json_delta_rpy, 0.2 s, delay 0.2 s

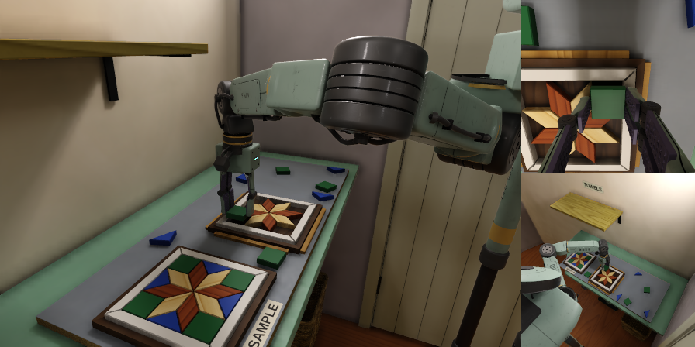R 672 71 820, 0 0 -100, 100 0 0, 44. Base. Camera 371 670 1164, 36 -86 -37, -92 -39 2

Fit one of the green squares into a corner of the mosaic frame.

{"arm": {"position": {"x": -0.1, "y": 0.6, "z": 0.3}, "grip": 0.30}}
